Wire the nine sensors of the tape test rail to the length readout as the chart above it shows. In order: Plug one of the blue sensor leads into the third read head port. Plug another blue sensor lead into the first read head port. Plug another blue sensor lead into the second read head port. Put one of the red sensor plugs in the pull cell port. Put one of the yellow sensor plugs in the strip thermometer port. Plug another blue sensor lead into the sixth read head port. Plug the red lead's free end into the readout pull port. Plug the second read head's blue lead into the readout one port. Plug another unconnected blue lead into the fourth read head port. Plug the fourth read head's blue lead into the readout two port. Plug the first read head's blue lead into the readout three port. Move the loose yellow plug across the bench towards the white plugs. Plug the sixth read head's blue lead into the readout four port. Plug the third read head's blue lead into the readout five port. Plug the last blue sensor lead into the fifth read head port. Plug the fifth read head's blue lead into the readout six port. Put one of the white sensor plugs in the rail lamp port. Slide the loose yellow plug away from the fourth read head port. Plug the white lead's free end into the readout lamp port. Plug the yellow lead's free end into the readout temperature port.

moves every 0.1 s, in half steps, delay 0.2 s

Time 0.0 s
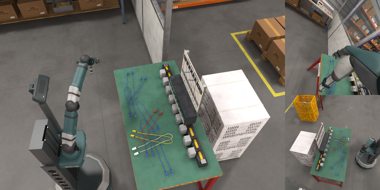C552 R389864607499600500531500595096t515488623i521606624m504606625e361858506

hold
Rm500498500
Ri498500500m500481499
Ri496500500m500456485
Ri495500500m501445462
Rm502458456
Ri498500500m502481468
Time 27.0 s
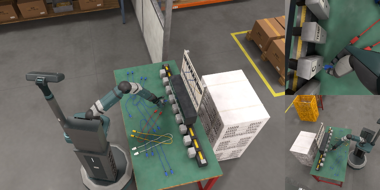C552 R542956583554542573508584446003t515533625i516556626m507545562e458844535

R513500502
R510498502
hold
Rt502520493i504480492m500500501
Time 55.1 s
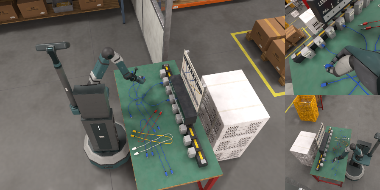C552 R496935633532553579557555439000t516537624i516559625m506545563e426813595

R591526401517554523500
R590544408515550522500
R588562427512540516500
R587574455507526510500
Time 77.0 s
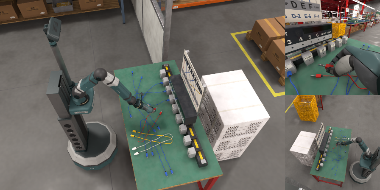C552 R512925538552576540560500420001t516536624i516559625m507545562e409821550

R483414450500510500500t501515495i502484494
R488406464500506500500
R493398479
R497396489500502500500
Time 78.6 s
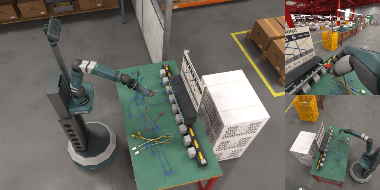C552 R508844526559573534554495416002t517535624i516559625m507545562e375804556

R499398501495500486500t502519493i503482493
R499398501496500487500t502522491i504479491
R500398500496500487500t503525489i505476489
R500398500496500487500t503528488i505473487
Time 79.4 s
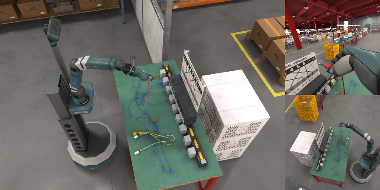C552 R508798526572562530552480417000t517536624i516559625m507545562e374804556

R500398500496500487500
R500398500496500487500
R500406500495500486500
R499418501496500484500
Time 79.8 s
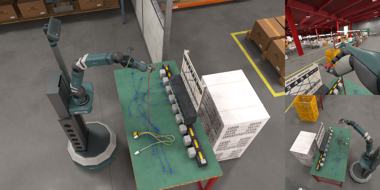C552 R508779526577557529550474417001t517536624i516558625m507545562e380805554

R500438500497500489500
R500460500
R501476499
R500486500
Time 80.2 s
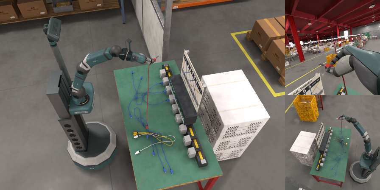C552 R508763526582551527547468418001t517536624i516558625m507545562e388808552

hold
hold
hold
hold
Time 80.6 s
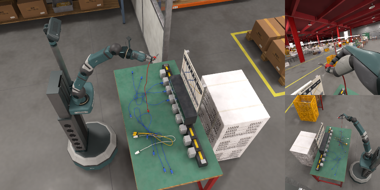C552 R508760526582550527547467418001t517536624i516558625m507545562e391810551

hold
hold
hold
hold
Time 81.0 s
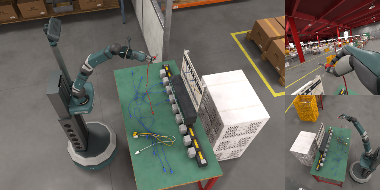C552 R508760526582550527547467418001t517536624i516558625m507545562e391809551

hold
hold
hold
hold
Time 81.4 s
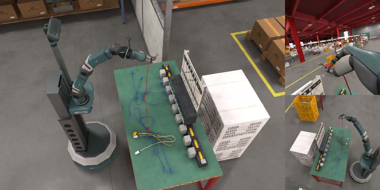C552 R508760526582550527547467418001t517536624i516558625m507545562e391809551

hold
hold
hold
hold
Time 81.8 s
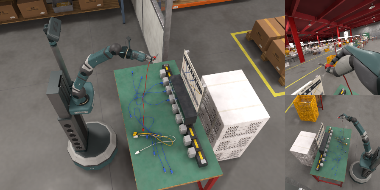C552 R508760526582550527547467418001t517536624i516558625m507545562e391809551

hold
hold
hold
hold
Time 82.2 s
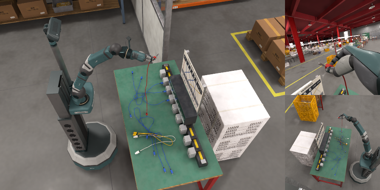C552 R508760526582550527547467418001t517536624i516558625m507545562e391809551

hold
hold
hold
hold
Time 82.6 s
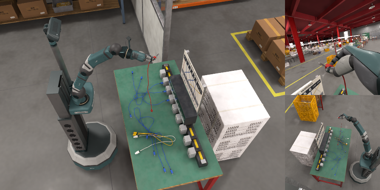C552 R508760526582550527547467418001t517536624i516558625m507545562e391809551

hold
hold
hold
hold
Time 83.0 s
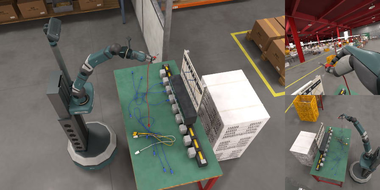C552 R508760526582550527547467418001t517536624i516558625m507545562e391809551

hold
hold
hold
hold
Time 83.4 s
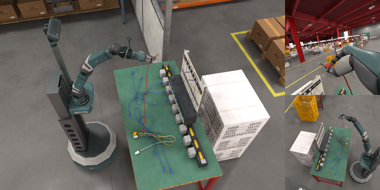C552 R508760526582550527547467418001t517536624i516558625m507545562e391809551

hold
hold
hold
hold
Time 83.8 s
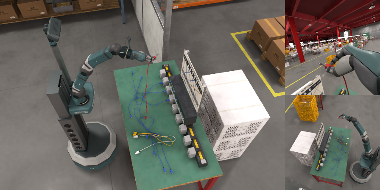C552 R508760526582550527547467418001t518536624i516558625m507545562e391809551

hold
hold
hold
hold
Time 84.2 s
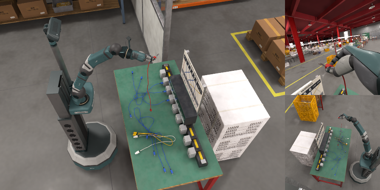C552 R508760526582550527547467418001t518536624i516558625m507545562e391809551

hold
hold
Rt501532485
hold
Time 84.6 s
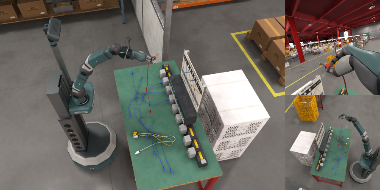C552 R508760526582550527547467418001t518536624i516558625m507545562e391809551

hold
hold
hold
hold
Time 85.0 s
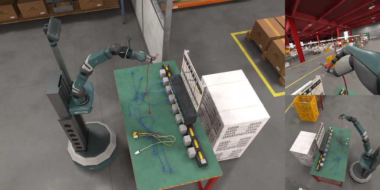C552 R508760526582550527547467418001t517536624i516558625m507545562e391809551

hold
hold
hold
hold
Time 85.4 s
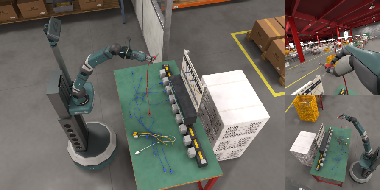C552 R508760526582550527547467418001t517536624i516558625m507545562e391809551

hold
hold
hold
hold
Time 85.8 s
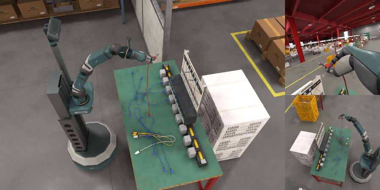C552 R508760526582550527547467418001t517536624i516558625m507545562e391809551

hold
hold
hold
hold
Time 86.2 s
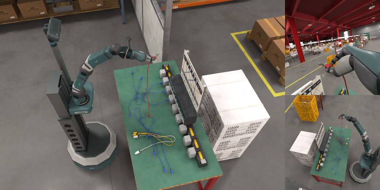C552 R508760526582550527547467418001t517536624i516558625m507545562e391809551

hold
hold
hold
hold
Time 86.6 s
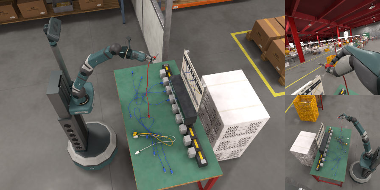C552 R508760526582550527547467418001t517536624i516558625m507545562e391809551

hold
hold
hold
hold
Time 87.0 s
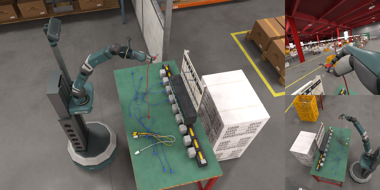C552 R508760526582550527547467418001t517536624i516558625m507545562e391809551

hold
hold
hold
hold
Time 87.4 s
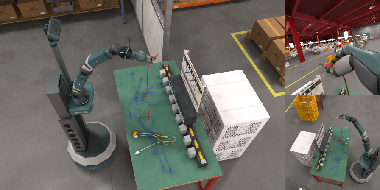C552 R508760526582550527547467418001t517536624i516558625m507545562e391809551

hold
hold
hold
hold
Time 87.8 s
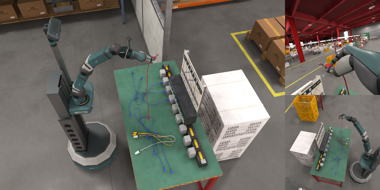C552 R508760526582550527547467418001t517536624i516558625m507545562e391809551

hold
hold
hold
hold
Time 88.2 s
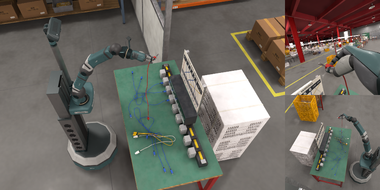C552 R508760526582550527547467418001t517536624i516558625m507545562e391809551

hold
hold
hold
hold
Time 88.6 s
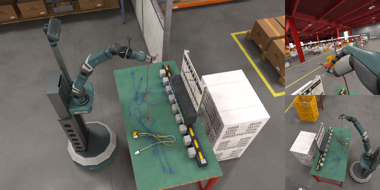C552 R508760526582550527547467418001t517536624i516558625m507545562e391809551

hold
hold
hold
hold
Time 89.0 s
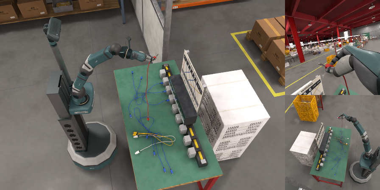C552 R508760526582550527547467418001t517536624i516558625m507545562e391809551

hold
R512506519500496500500
R527514540500492500500
R544524563500486500500
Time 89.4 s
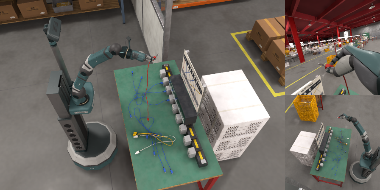C552 R509761527582550528548467419001t517536624i516558625m507545562e391810551

R552530577500484500500t501529487i506471485
R556534585500482500500t500522492i504477490
R555538586500484500500t500521492i504478490
R545548582501484504500t501524490i504475488
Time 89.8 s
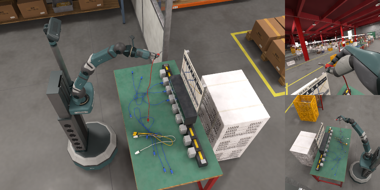C552 R517766540579550535555467423001t517536624i516558625m507545562e395811554

R531560570501486510500t502528488i503472486
R501574541501492513500t504527489i503474487
R467586512503498514500t505528488i504473486
R442586489503504514500t505531485i505470484
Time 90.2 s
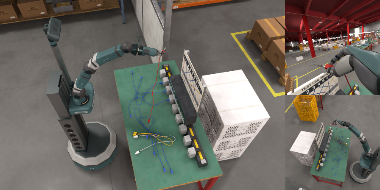C552 R525780556572555543565471429001t514536624i517558625m507545562e393810558

R435582479503506514500t505533484i506469483
R437582475501506516500
R435582476501506516500i506469483
R434580483501504516500
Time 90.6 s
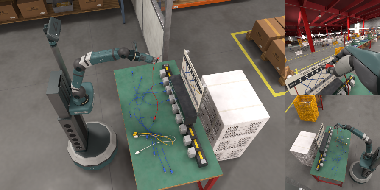C552 R512797553568560542565478427001t515536624i517558625m507545562e373804559

R438582493501502516500
R447586514501498516500
R455586534501494516500
R464582552501490516500t506532484
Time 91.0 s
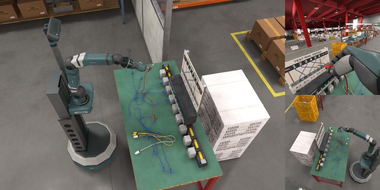C552 R500813551563565541565484425001t515536624i516558625m507545562e359802560

R472580560501488516500
R479578567501486516500
R484578570501484516500
R490578573501484510500
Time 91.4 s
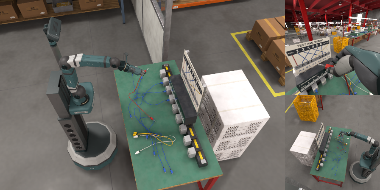C552 R492831561553571546571492430001t517536624i516558625m507545562e354802561

R497580575501484504500
R503580575501484501500
R504580576500484500500
R507578577500484500500
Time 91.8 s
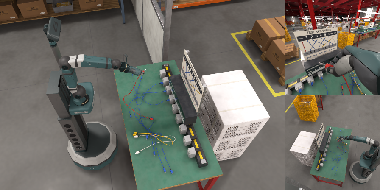C552 R490847576544574551579496438000t518536624i516558625m507545562e356802561

R507578577500484500500
R507576577500484500500t501532485
R504578576500484500500
R504580576500486500500
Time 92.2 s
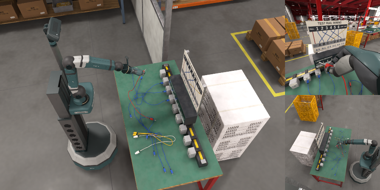C552 R491864592538574556585496448000t519536624i516558625m507545562e363802562

R506578575500486500500
R508580575500486500500
R508578575501486499500
R511578575503488500500
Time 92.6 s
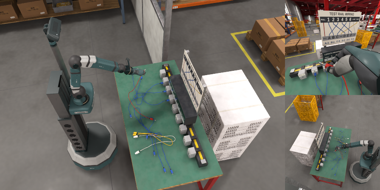C552 R492881607531574559590496458001t519536624i516558625m507545562e375804566

R515578574501488501500
R518580571500488500500
R521580571500488500500
R521578571501490499500
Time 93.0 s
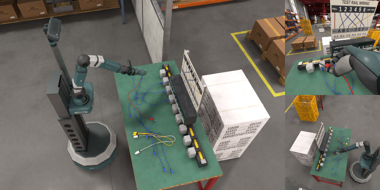C552 R494897623525574562594497466001t519536624i516558625m507545562e389809573

R523578570501490499500
R524578571500490500500
R524576568500490500500
R520566558501492499500
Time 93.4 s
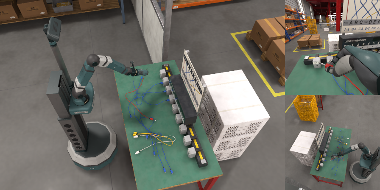C552 R498914638520574564596496474001t519536624i516558625m507545562e403819583

R516554548501494499500t500532485
R511536534
R507524521500498500500
R504512510t500529487i506471485
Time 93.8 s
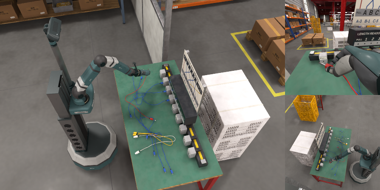C552 R502928650517574565598496479001t518536624i516558625m507545562e411829590

R503506506t498522491i504478490
R501502501501500499500t498514495i503485494m500500499
R500500500
Rt500515495m499500500
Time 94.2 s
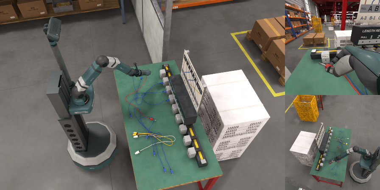C552 R502930652516574566598496480001t516535624i517558625m507545562e413830592

hold
hold
R501506501508508511500
R503512503519520523500
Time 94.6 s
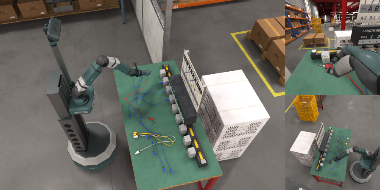C552 R502930652517574566598496480002t515535625i517558625m506545562e413830592

R506514506529530533500t503516495
R507514507535538539500
R505512509536544543500t503518494i502483494
R505510509534548545500t503521492i503480492
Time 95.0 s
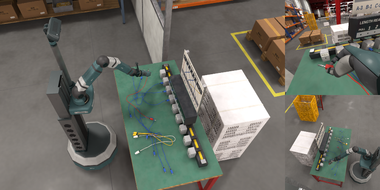C552 R503932654515566574592518465002t515534625i517558625m506545562e414832593

R505510509533548543500t503525491i503477490
R504510510532550542500t504527489i502474487
R505512511529552542500t505530486i499471484
R504516513526554542500t508533484i503469482
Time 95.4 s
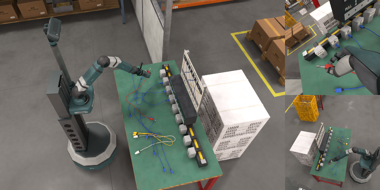C552 R504934656523552582565555447001t514536624i521558626m506545562e415834595

R504532513525556540500i505469483
R508548514522556537500
R531568515515542527500
R552580517508528517500
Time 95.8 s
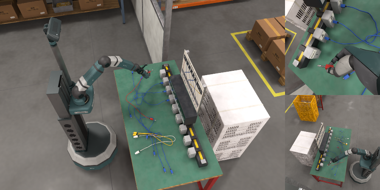C552 R506939659540546579521579443001t515535625i517557625m506545562e417840599

R552568511504514507500
R539542506501506501500
R525520503
R517512500t503530487i505472486
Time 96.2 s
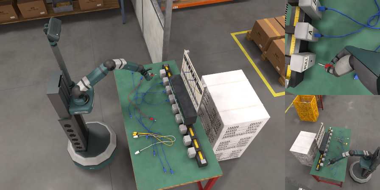C552 R516954662549548573501583445001t518535625i516557625m506545562e425856603

R508508500t502523491i504479491
R504502499t501515495i502486495
hold
hold
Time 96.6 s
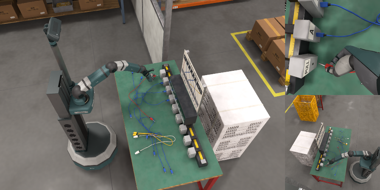C552 R518956662549547573502583445001t518535625i516558625m506545562e426859603

R500500500
hold
hold
hold
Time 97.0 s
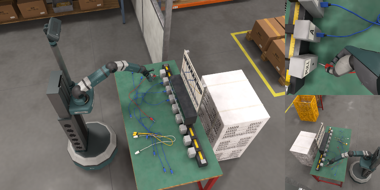C552 R518956662549547573502583445002t518535625i516558625m506545562e426859603

R503500500500496494500
R507500499499492490500
R510498499499488487500
R511498500497486486500
